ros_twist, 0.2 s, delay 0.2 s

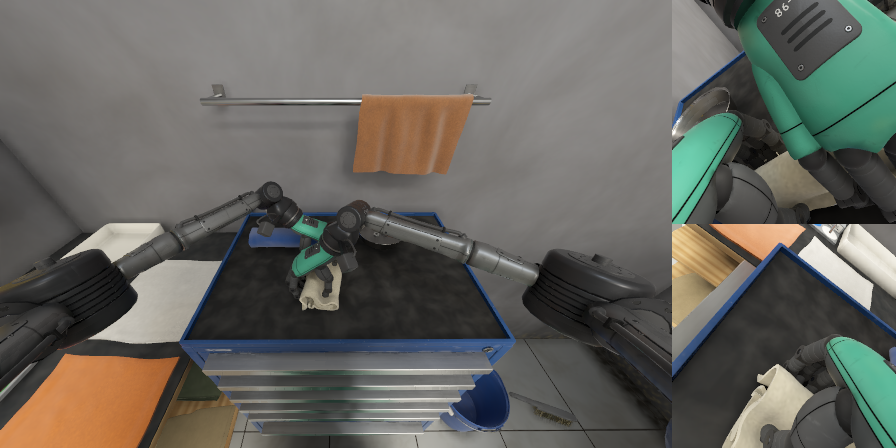R 414 51 133, -8 -9 -99, 0 100 -9, 41, tips 15 21 124, 21 75 125, 4 79 124, -13 76 122, -28 77 109. L 517 38 131, -8 -9 -99, 2 100 -9, 49, tips 16 -18 124, 21 -81 125, 4 -83 125, -12 -81 122, -27 -80 110. Base. Head 0 36. Camera 99 0 580, 79 0 -61, 0 -100 0

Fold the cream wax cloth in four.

right_twist: {linear: {x: -0.004, y: -0.002, z: -0.005}, angular: {x: 0.00, y: 0.00, z: 0.00}}
right_gripper: {position: 0.041}
right_thumb: {thumb_x: 0.000, thumb_y: 0.000, thumb_z: 0.000}
right_index: {index_x: 0.000, index_y: 0.000, index_z: 0.000}
right_middle: {middle_x: 0.000, middle_y: 0.000, middle_z: 0.000}
right_ring: {ring_x: 0.000, ring_y: 0.000, ring_z: 0.000}
right_little: {little_x: 0.000, little_y: -0.006, little_z: 0.000}
left_twist: {linear: {x: -0.001, y: 0.002, z: -0.006}, angular: {x: 0.00, y: 0.00, z: 0.00}}
left_gripper: {position: 0.047}
left_thumb: {thumb_x: 0.000, thumb_y: 0.000, thumb_z: 0.000}
left_index: {index_x: 0.000, index_y: 0.000, index_z: 0.000}
left_middle: {middle_x: 0.000, middle_y: 0.000, middle_z: 0.000}
left_ring: {ring_x: 0.000, ring_y: 0.000, ring_z: 0.000}
left_little: {little_x: 0.002, little_y: 0.005, little_z: -0.001}
cmd_vel: {linear: {x: 0.000, y: 0.000}, angular: {z: 0.00}}
head: {pan: 0.00, tilt: 0.00}
